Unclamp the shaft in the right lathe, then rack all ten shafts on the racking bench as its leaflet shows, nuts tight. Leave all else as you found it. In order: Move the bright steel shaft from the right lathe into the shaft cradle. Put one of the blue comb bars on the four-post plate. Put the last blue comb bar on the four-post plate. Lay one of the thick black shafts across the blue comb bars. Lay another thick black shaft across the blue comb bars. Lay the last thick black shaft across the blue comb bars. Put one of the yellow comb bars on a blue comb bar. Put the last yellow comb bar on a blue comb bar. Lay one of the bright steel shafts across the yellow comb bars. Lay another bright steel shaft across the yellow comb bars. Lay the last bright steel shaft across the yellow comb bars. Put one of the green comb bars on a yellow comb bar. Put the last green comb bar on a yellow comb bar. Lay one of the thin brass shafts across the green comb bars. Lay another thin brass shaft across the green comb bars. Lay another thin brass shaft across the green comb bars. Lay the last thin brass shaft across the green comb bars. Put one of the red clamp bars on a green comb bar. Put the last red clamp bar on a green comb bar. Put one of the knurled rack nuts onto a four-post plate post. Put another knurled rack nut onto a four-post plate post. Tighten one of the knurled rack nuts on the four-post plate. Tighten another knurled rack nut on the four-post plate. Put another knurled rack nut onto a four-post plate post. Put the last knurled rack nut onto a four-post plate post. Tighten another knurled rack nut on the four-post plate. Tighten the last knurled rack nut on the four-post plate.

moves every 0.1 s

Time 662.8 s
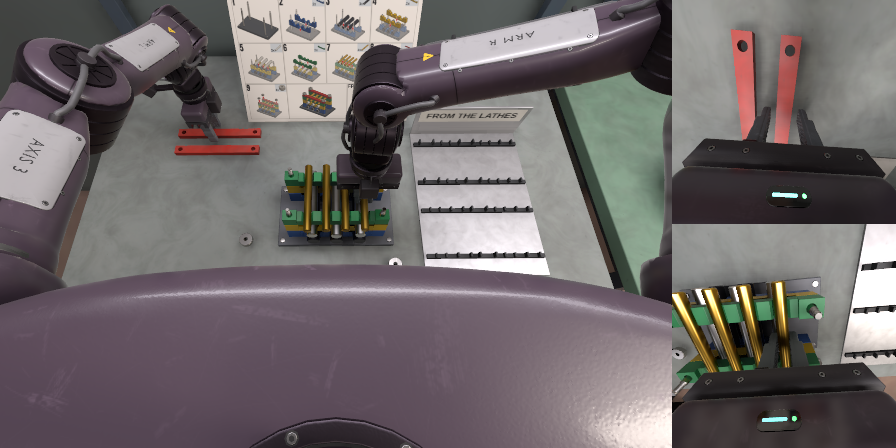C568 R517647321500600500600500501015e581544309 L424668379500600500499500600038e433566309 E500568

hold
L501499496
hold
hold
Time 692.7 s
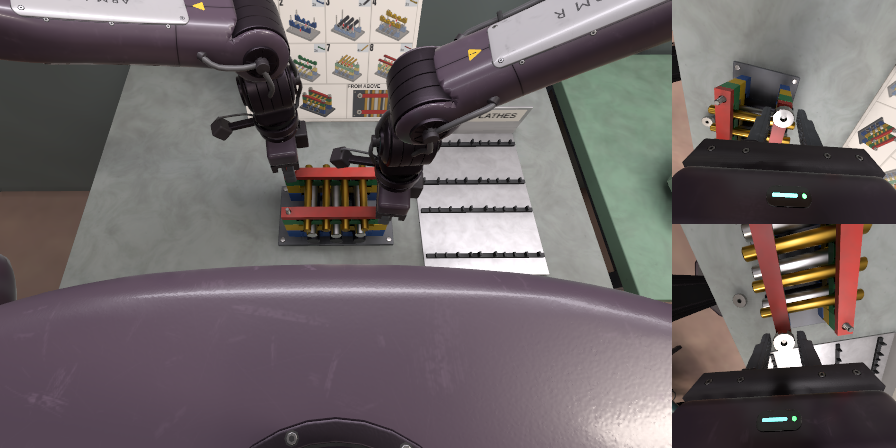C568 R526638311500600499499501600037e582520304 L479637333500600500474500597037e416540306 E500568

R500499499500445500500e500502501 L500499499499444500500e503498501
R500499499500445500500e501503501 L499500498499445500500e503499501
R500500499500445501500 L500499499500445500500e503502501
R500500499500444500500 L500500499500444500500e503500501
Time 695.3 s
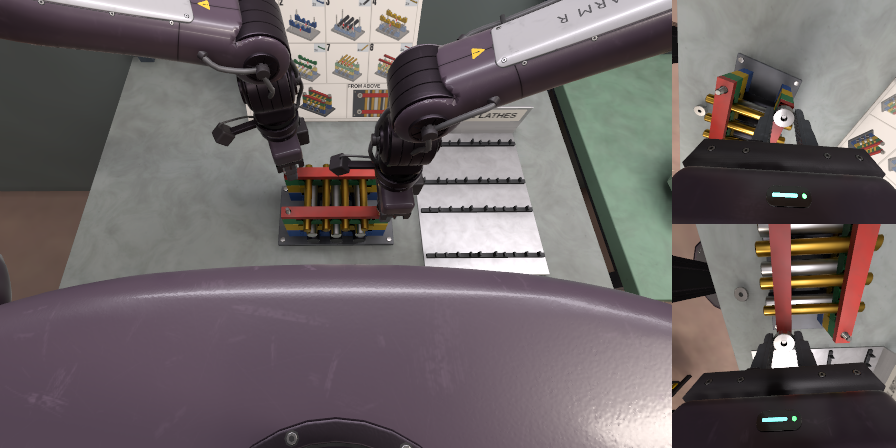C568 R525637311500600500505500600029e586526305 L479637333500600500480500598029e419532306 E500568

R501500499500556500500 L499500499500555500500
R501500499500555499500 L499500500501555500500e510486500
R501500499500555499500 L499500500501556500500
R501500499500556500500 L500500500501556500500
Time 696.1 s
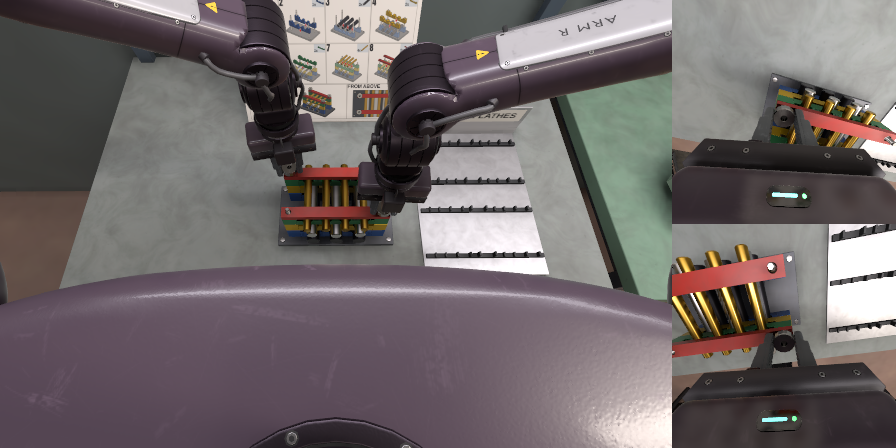C568 R525638311500600500599500484029e591535305 L479637333500600499600500510029e424525306 E500568

R500500498500556500500 L500500500501556499500e500501500
R500500498500555500500 L500500500501556499500e500504501
R500500498500555500500 L500500500501556499500
R500500499499556500500 L500500500500555499500e500502501
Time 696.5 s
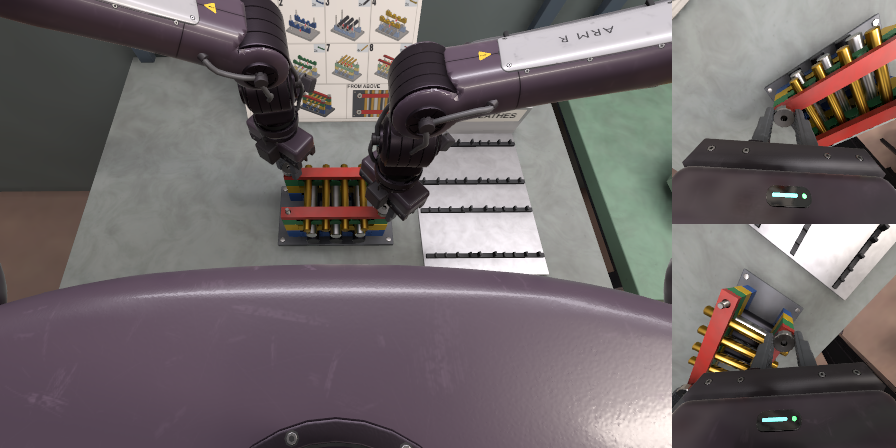C568 R525638311500600500553500415029e593540305 L479637333500600500573500432029e424525306 E500568

R500500499499556500500e499500501 L500500500500555500500e500503501
R500500499500555499500 L500500500500556500500e500503501
R500500499500555499500e499504501 L500500500500556499500e501504501
R500500499500556500500e499499500 L500500500500555499500e500500500
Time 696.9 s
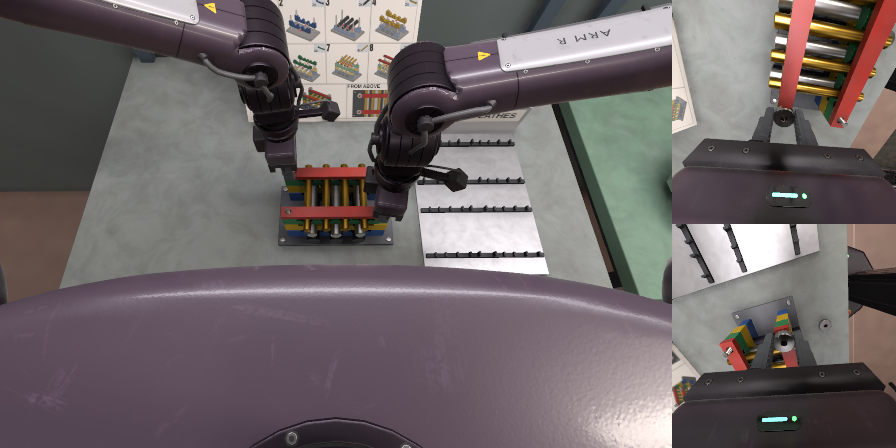C568 R525638311500600500473500404029e593541305 L479637333500600500498500400029e423525306 E500568

R500500499500556500500e498496500 L500500499500556500500e502501501
R500500499500556500500 L500500499501556500500e503500501
R500500499500552500500 L500500499500551500500
R500500499500532500500 L500499499500532500500
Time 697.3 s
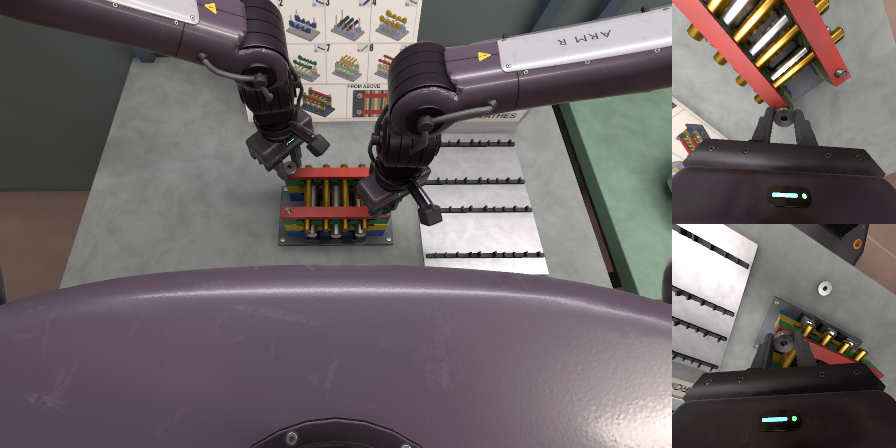C568 R525638311500600500411500455029e593542305 L479638333500600500426500433029e425524306 E500568

R500500499500511500500 L500499499500512500500
L500499499500502500500
hold
R500500499500500500510 L500499499500500500510
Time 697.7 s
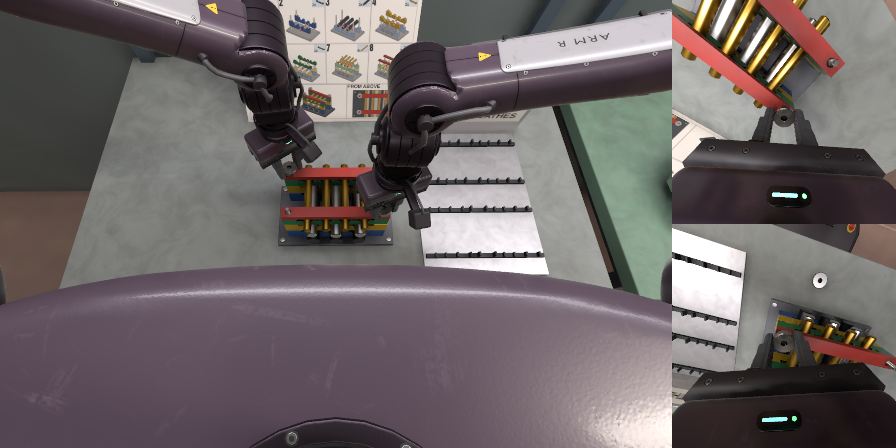C568 R525638311500600500407500464029e593543305 L479637333500600500419500441029e425523306 E500568

R500500499500500500508 L500499499500500500508
hold
hold
R500499499500496500500 L500500499500496500500
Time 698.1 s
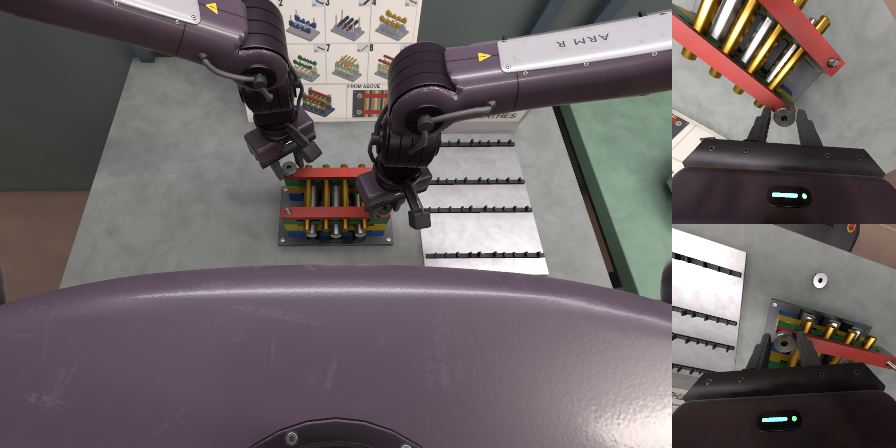C568 R525638311500600500407500463037e593543305 L479637333500600500419500441037e425523306 E500568

R500499499500476500500 L500500499500476500500
R500499499500456500500e497491501 L500499499500455500500
R499499499500447500500 L499499499500447500500
R499499499500444500500 L499500498500445500500
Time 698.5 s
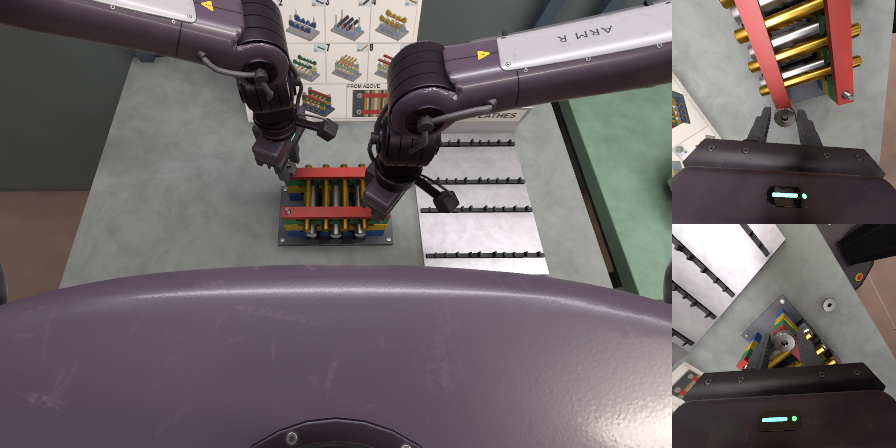C568 R525638311500600500448500414037e592540305 L479637333500600500472500404037e422527306 E500568

R500500498500444500500e496489501 L500500498500444500500
R500499499500445501500 L500500499500444500500
R500499499500445500500 L500499499500445501500
R500500499500444500500e494489501 L500499499500445501500
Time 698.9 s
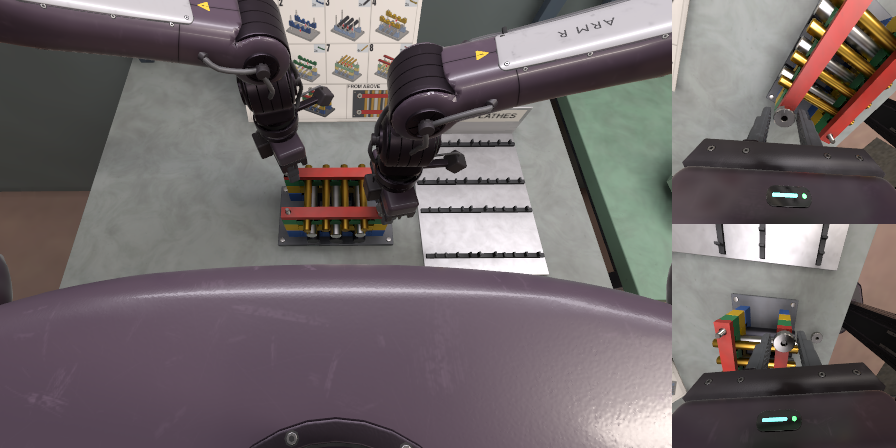C568 R525638311500600500530499405037e591535305 L479637333500600500553500415037e418534306 E500568

R500500499500444500500 L500500499500445500500
R500499499500445500500 L500500498500445500500e496510500
R500499498500445500500 L500499499500444500500
R500499498500444501500e492488500 L500499499500444500500
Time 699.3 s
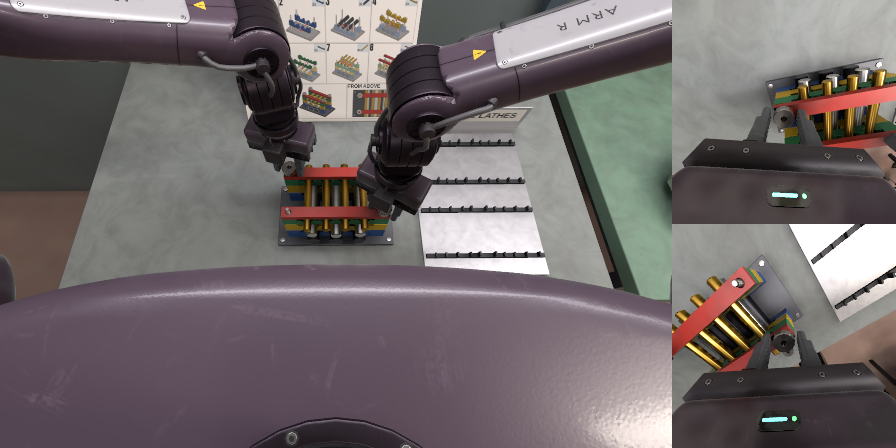C568 R525638310500600499591499459037e588530305 L479637333500600500599499484037e417539306 E500568

R500499499500444501500 L500500499500444500500e502504501
R500499499500445500500 L500500499500445501500e502499501
R500500499500445500500 L500499498500445500500e504499501
R500499499500445501500 L500499498500445500500e503500501
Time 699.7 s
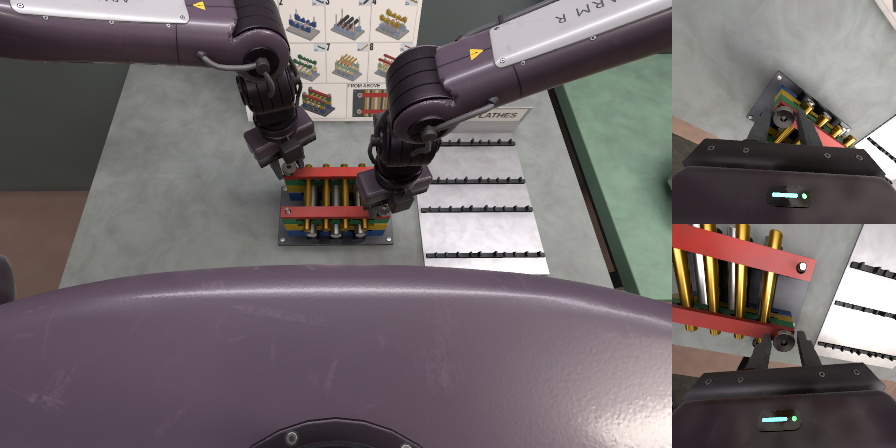C568 R525638311500600499591500540037e585525305 L479637333500600500578500563037e416540306 E500568

R500499499500445501500 L500499499500445500500e502501501
R500500499500444500500 L500500499500444500500e502501501
R500499499500444500500e497498500 L500499499500444500500
R500499499500445500500 L500499499500445500500e503500501
